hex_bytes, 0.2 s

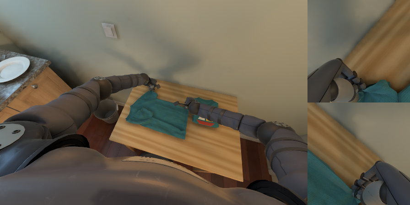R 236 752 385, 0 100 0, 25 0 97, 0, tips 15 41 125, 22 52 126, 4 50 127, -13 47 122, -27 49 109. L -11 760 547, -6 99 -9, -51 -10 -86, 0, tips 12 -53 120, 21 -49 125, 1 -50 126, -12 -47 121, -28 -49 109. Camera 1565, 0 87 49, 100 0 0

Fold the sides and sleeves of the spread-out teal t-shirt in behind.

800800800800800800FFF8008008008008008008008008008008008008008008008057FA802800800800FFF800806811800800800800800800800800800800800800
